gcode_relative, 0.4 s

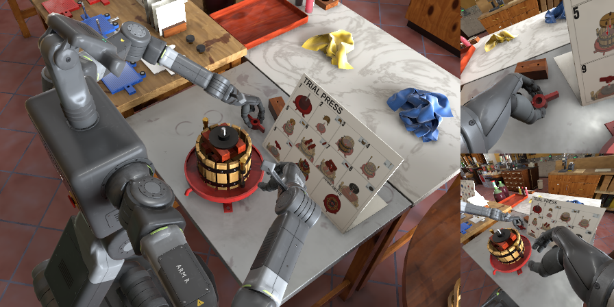R 318 -255 301, -17 65 -74, 97 26 0, 27, tips 15 26 125, 23 67 125, 6 68 125, -10 40 66, -21 39 60. L 578 118 24, 2 -34 -94, -100 -6 0, 27, tips 14 -25 124, 24 -66 126, 6 -67 125, -9 -40 62, -21 -39 55. Base. Camera -122 -719 1185, 36 51 -78, 81 -58 0

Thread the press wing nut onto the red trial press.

T1 G91 G1 X0.4 Y0.0 Z-0.1 A0.0 B0.0 C0.0 S27.1
T2 G91 G1 X-0.2 Y0.0 Z20.2 A0.0 B0.0 C0.0 S11.1
T2 M100 (thumb) 0.6 -4.7 -1.4
T2 M100 (index) -0.1 2.4 -1.4
T2 M100 (middle) 0.1 2.4 -1.1
T2 M100 (ring) 0.1 0.1 -1.7
T2 M100 (little) -0.9 -0.9 -3.0
